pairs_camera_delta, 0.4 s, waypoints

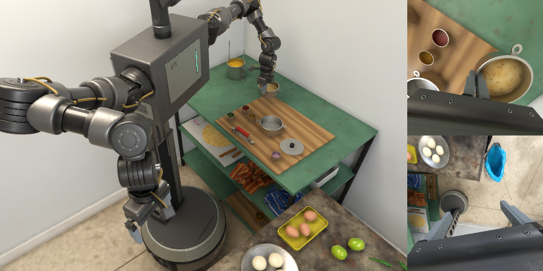R -130 220 783, 4 72 70, -52 61 -60, 110. L 346 -255 1739, 4 72 69, 60 -57 56, 4. Base. Camera 1163, -4 -72 -70

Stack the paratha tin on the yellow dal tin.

R: position x=-1 y=+0 z=+0 rotation rx=+0.0 ry=+0.1 rz=-0.1 | L: position x=-60 y=-149 z=-9 rotation rx=+0.4 ry=+4.5 rz=+4.5 grip=-4 | base forward=+0 left=+0 turn_left=+0.0
